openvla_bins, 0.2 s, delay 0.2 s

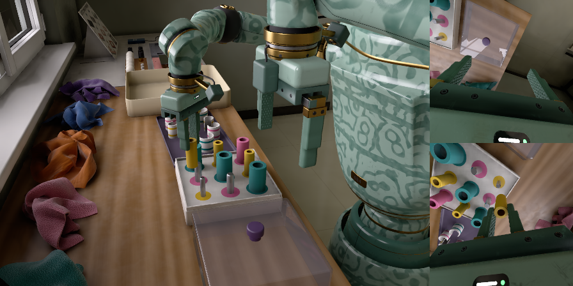R -54 -4 802, 2 88 48, -55 41 -73, 24. L 98 -8 527, 2 88 47, 34 44 -83, 110. Base. Camera 552, -2 -88 -47

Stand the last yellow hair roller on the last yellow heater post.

136 135 127 128 128 128 42 128 128 128 128 128 128 255 128 128 128
